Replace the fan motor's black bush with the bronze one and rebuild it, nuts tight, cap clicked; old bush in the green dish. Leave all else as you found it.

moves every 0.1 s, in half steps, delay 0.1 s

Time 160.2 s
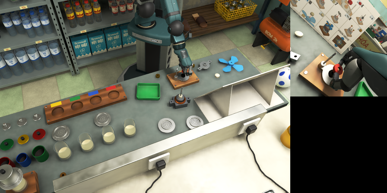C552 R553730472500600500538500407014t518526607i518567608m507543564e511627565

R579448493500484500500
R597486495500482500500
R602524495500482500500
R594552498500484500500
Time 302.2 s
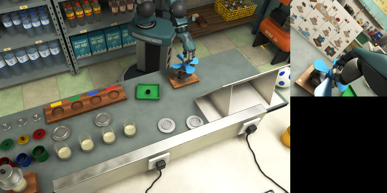C552 R553707472501600499537499407017t515530624i523559626m506563625e507625575

R500502500t501507498i500496499m500496499
Rt500499500i500501500m500501500
Rt500497500i499503500m500503500
Rt500496500i500505500m500505500
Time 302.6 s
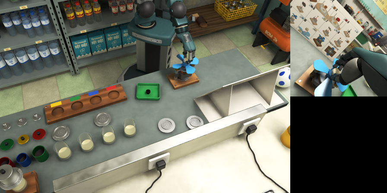C552 R553708472501600499537499407019t515528624i524560626m506564625e507625575

Ri500510500m500506500
Ri500507499m501502500
Rt500501500i500503499
R498496501t500496500i500505500m500504500
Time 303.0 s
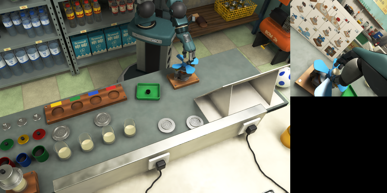C552 R553708472501600499537499407030t515524624i524568626m506570625e507625575

R498476501t500490500i500511500m500510500
R497454503m500510500
R489440522
R482434540
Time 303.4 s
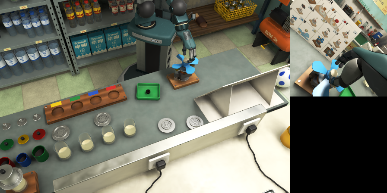C552 R553703472501600499537499407046t515517624i524577625m506577625e506625577

R476434553501500502500
R478438550
R482448540
R486462529503498501500
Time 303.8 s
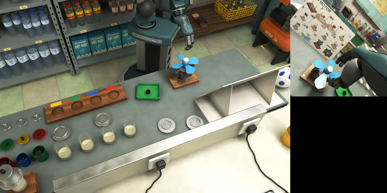C552 R548689482501600499537499407050t515515624i524579625m506580625e501624589

R493480516
hold
hold
R500500500500500500500
